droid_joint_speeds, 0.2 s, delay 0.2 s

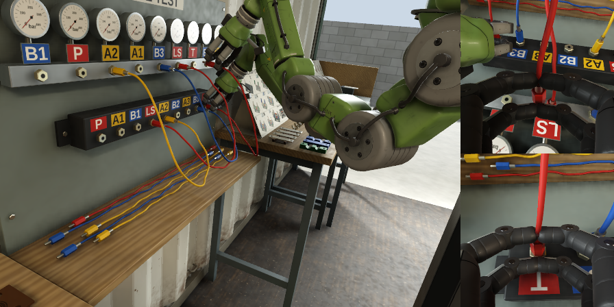R joints 4 16 48 67 140 123 45, 676 -230 209, 54 1 -84, 0 100 1, 0, tips 19 -6 129, 18 7 129, -18 5 131, -18 -4 131. L joints -35 34 55 55 111 141 64, 608 -107 366, 58 -12 -81, 0 99 -15, 0, tips 19 9 131, 18 -7 131, -18 -6 131, -18 5 131. Torso joints 662. Base. Camera 176 708 452, 37 -86 -36, -90 -43 10

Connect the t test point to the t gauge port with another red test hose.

[0.01, -0.13, 0.12, 0.10, -0.07, 0.13, -0.08, 1.00, 0.000, -0.012, 0.007, 0.000, 0.011, 0.013, 0.000, 0.007, 0.011, 0.000, -0.011, 0.010, 0.00, -0.01, 0.01, 0.00, -0.01, 0.01, 0.00, 1.00, 0.000, 0.000, 0.000, 0.000, 0.000, 0.000, 0.000, 0.000, 0.000, 0.000, 0.000, 0.000, 0.000, 0.000, 0.000, 0.00]
